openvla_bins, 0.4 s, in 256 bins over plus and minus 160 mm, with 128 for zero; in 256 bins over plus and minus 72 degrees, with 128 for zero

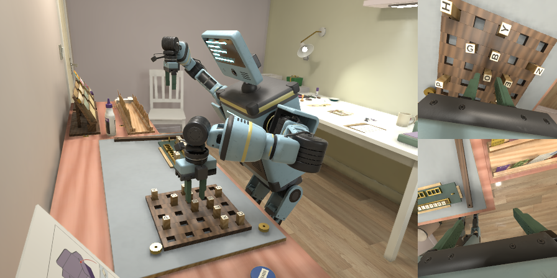R -202 -284 1471, -4 94 35, -39 -33 86, 110. L -41 172 838, -5 94 35, 89 -12 45, 33. Base. Camera 1509, 4 -94 -35

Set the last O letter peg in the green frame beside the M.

128 128 128 128 128 128 255 128 142 132 128 128 128 77 128 128 128
